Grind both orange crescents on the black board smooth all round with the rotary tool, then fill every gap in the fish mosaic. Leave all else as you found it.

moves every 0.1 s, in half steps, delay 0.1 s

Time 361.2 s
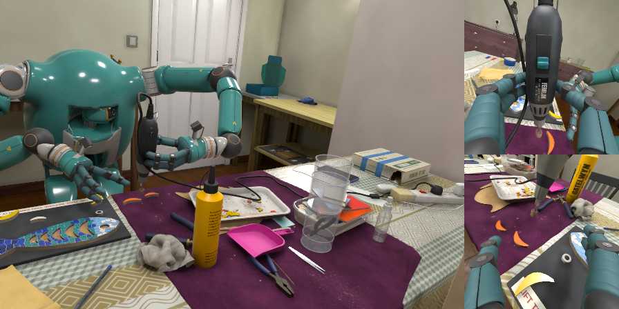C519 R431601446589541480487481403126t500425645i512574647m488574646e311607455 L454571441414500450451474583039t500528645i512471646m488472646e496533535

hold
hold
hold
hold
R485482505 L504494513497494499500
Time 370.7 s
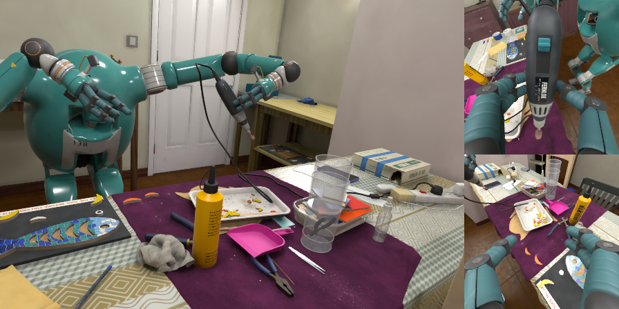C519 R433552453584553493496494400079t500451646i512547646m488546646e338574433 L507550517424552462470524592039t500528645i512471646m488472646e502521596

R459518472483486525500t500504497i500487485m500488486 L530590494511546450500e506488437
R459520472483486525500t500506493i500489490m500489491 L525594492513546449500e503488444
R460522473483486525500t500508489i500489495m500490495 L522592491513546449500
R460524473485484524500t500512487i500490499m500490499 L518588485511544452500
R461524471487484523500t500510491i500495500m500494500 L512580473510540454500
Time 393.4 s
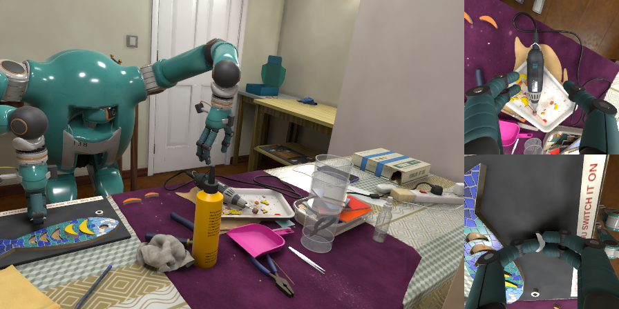C519 R397613420500600500447500585004t500488630i512509631m488509631e323557429 L495578473497598519558486580069t500544645i512457647m488458647e489511536

Rt500503498i500498498m500497498
Ri500499498m500498498
Ri500498498m500497498
hold
hold
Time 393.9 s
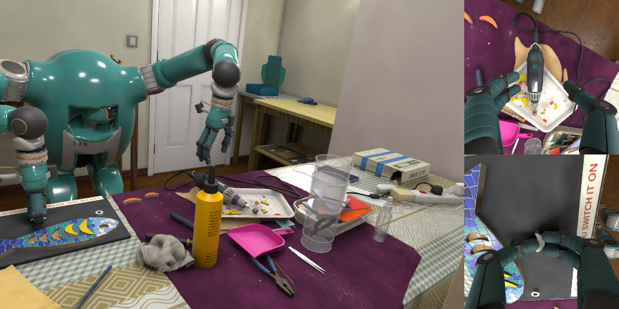C519 R397613420500600500447500585003t500488629i512508631m488508631e323557429 L495578473497598519558486580069t500544645i512457647m488458647e489511536

R500494500
R500488500t500504498
R501482497500510500500
R501482496500526500500
R504486492499548498500i500497499
R504490488499568498500
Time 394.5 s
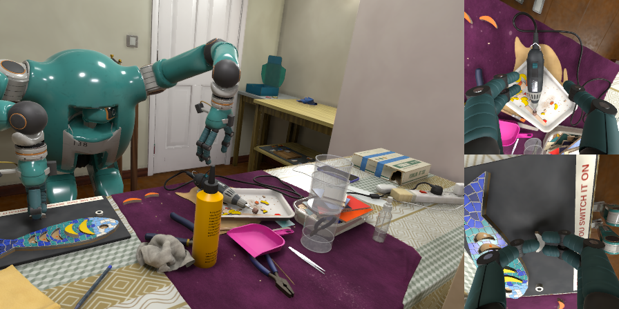C519 R397609420500600500455500589003t500488629i512508631m488508631e324556429 L495578473497598519558486580069t500544645i512457647m488458647e489511536

R506492485502582499500
R506494485502590499500
R506496487500590500500e510498499
R506498485500590500500e508496499
R508496485501592497500
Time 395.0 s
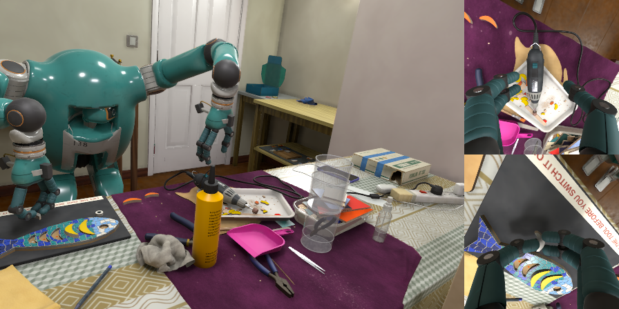C519 R398608416500600500527500596003t500488629i512508631m488508631e326556429 L495578473497598519558486580069t500544645i512457647m488458647e489511536

R508496485501594497500
R506498485500592500500
R506498485500592500500
R506498485501592497500
R505498484501592497500e508498499
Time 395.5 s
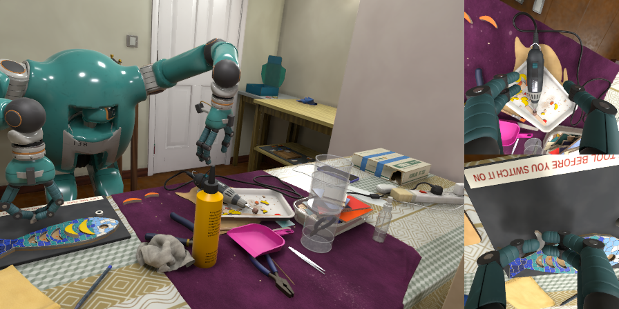C519 R400607412500600500590500543003t500488629i512508631m488508631e329557429 L495578473497598519558486580069t500544645i512457647m488458647e489511536

R505498484500592500500
R508496485500592500500
R506498487501592497500
R506500485501594497500
R505500484500592500500
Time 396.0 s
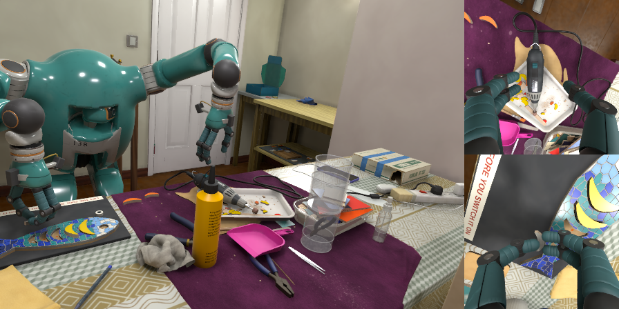C519 R402606408500600500591500460003t500488629i512508631m488508631e331557429 L495578473497598519558486580069t500544645i512457647m488458647e489511536

R508500485500592500500e513500500
R508500487499592498500e513500500
R506500485501592497500e511502501
R506500485501592497500e511502501
R506502485499592498500
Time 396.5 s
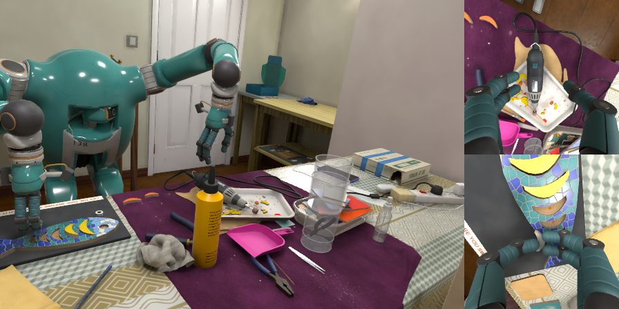C519 R403606404500600500529500404003t500488629i512508631m488508631e335558429 L495578473497598519558486580069t500544645i512457647m488458647e489511536

R508500485500592500500
R506500485502592499500
R506500485501592497500
R506502485499588498500
R504502488500574500500
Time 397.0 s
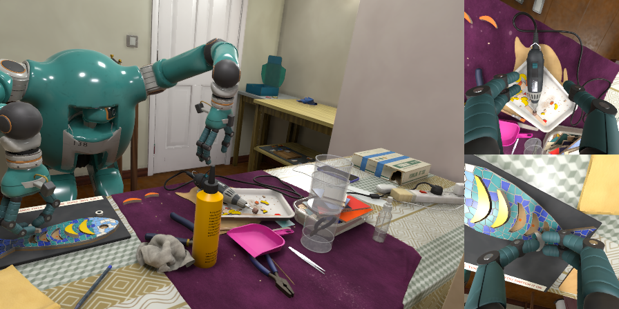C519 R405606400500600500447500415003t500488629i512508631m488508631e338560429 L495578473497598519558486580069t500544645i512457647m488458647e489511536

R504502492500554500500e508496499
R503500497500528500500
hold
hold
R500500500500500500500
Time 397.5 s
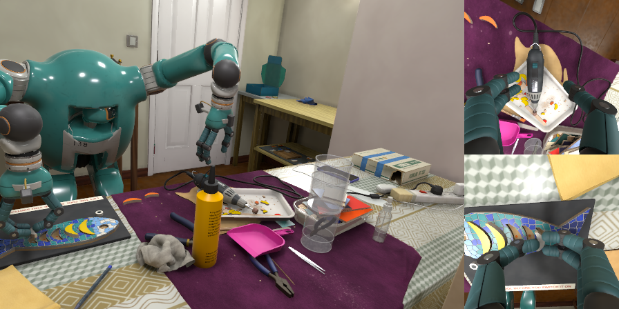C519 R406607398500600500417500444003t500488629i512508631m488508631e340560430 L495578473497598519558486580069t500544645i512457647m488458647e489511536

hold
R500502500
R498512501500498500500
R498522501500496500500
R500522500
R500516500
R500508500
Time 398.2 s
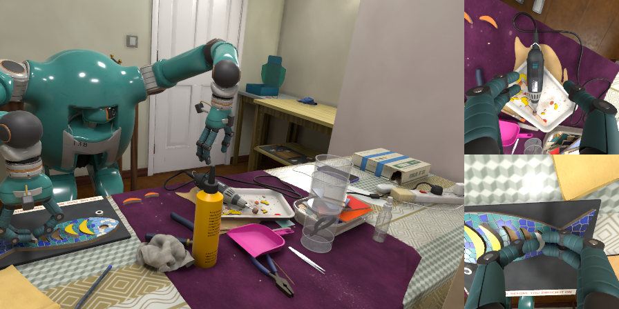C519 R406610398500600500418500443003t500488629i512508631m488508631e340562430 L495578473497598519558486580069t500544645i512457647m488458647e489511536

hold
hold
Rt500501499i500498499m500498499
Rt500499500i500499500m500499500
Rt500498500i500502500m500502500
Rt500497500i500504500m500504500
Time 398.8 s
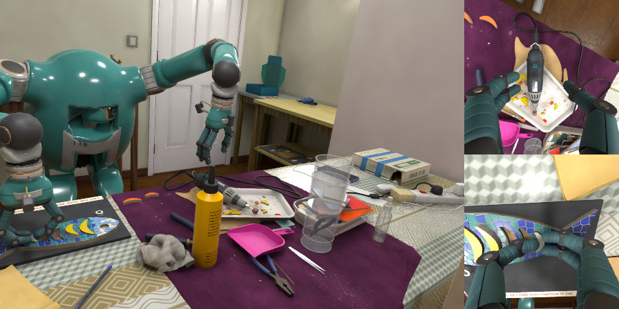C519 R406611398500600500418500443003t500488629i512508631m488508631e340562430 L495578473497598519558486580069t500544645i512457647m488458647e489511536

Rt500496500i500505500m500505500
Rt500495500i500508500m500508500
Rt500497500i500506500m500506500
hold
hold
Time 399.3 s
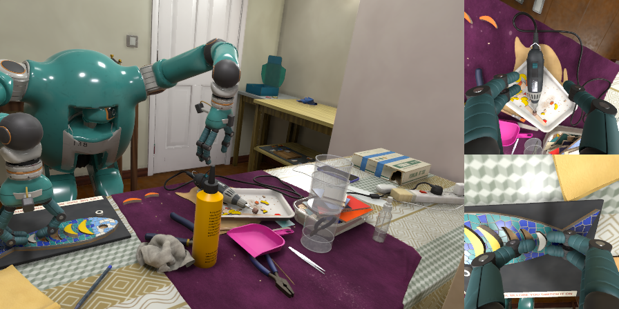C519 R406611398500600500418500443016t500483629i512516631m488516630e340562430 L495578473497598519558486580069t500544645i512457647m488458647e489511536

hold
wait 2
R500486500
R505474503t500498500i500502500m500502500
R525472517
R547482535
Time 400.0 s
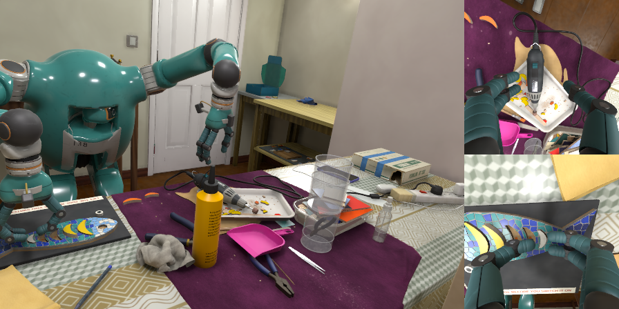C519 R406608398500600500418500443018t500482629i512517631m488517631e340561430 L495578473497598519558486580069t500544645i512457647m488458647e489511536

R566492546
R568504547
R544506532
R516502511
hold
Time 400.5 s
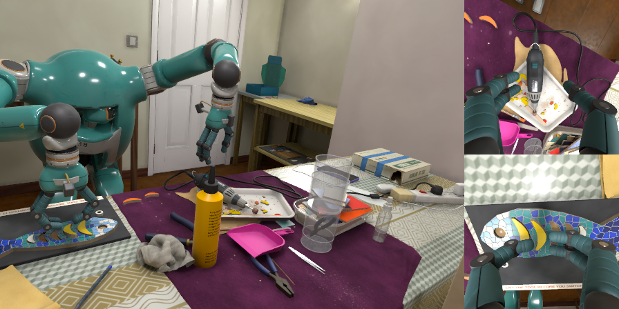C519 R420607408500600500418500442021t500480629i512518631m488518631e352561432 L495578473497598519558486580069t500544645i512457647m488458647e489511536

hold
R497510497t500501500i500499500
R496522495t500503499i500498499m500498499
R496524495t500501500i500499500m500499500
R499518498t500502499i500499499m500498499
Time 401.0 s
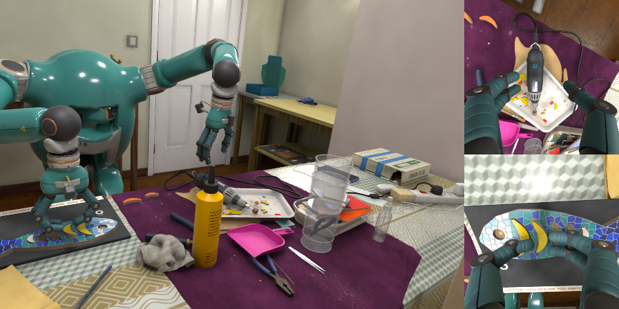C519 R420609408500600500418500443020t500481629i512518631m488518630e351562432 L495578473497598519558486580069t500544645i512457647m488458647e489511536

Rt500503499i500498499m500498499
hold
Rt500501501i500497501m500498501
Rt500503501i500496501m500496501
Ri500496501
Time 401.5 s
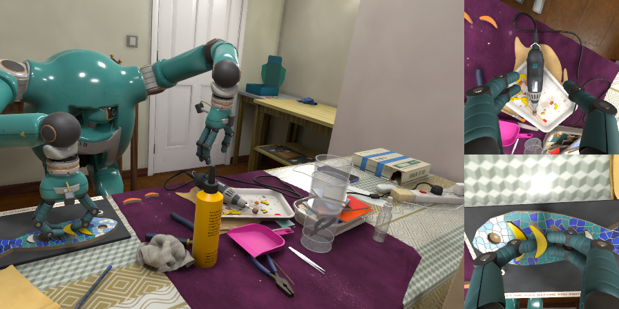C519 R420611407500600500418500443014t500485628i512515630m488516630e351563432 L495578473497598519558486580069t500544645i512457647m488458647e489511536

Rt500504500i500495500m500495500
Rt500499500i500495500m500495500
Rt500500499i500499499m500499499
Rt500502498i500498498m500499498
hold
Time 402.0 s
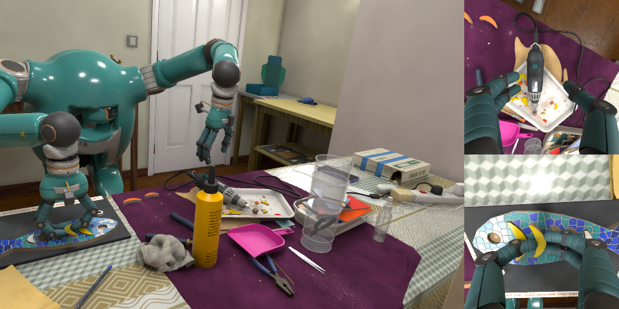C519 R420611407500600500418500443009t500485630i512511631m488511631e351563432 L495578473497598519558486580069t500544645i512457647m488458647e489511536

Rt500504498m500498499
Rt500503499i500497499
hold
Ri500497498
hold
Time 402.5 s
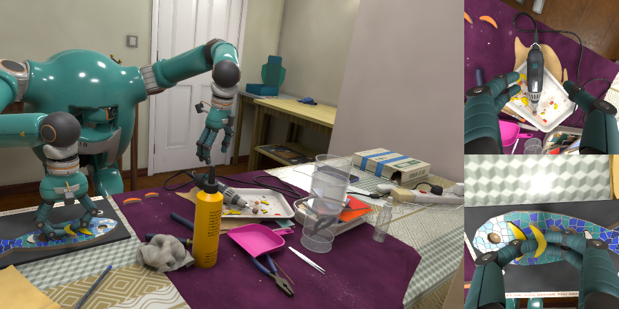C519 R420611407500600500418500443009t500487629i512512631m488512630e351563432 L495578473497598519558486580069t500544645i512457647m488458647e489511536

hold
hold
hold
R499500503
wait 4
R499500503
hold
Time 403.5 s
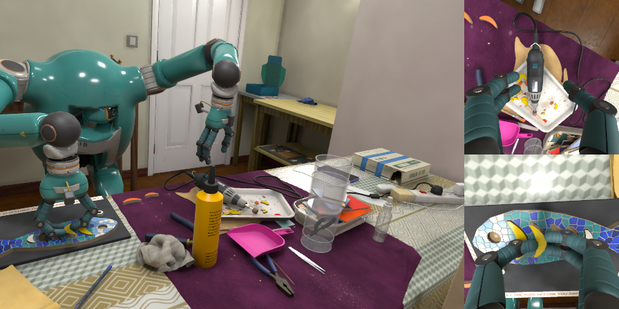C519 R420611408500600500418500443009t500487629i512512631m488512630e351563432 L495578473497598519558486580069t500544645i512457647m488458647e489511536

hold
hold
R499500498500502500500
R499500498500504500500
R500500500500504500500
hold
